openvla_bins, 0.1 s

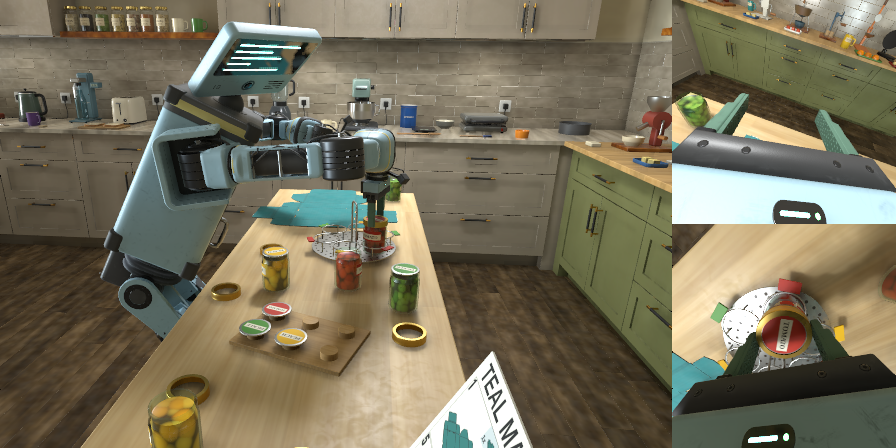R 117 -15 1398, -1 95 32, -39 29 -87, 71. L 147 -255 1696, 95 22 21, 13 33 -94, 94. Base. Camera 553, 1 -95 -32

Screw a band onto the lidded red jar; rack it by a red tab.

128 130 129 128 128 128 133 128 128 128 128 128 128 218 128 128 128
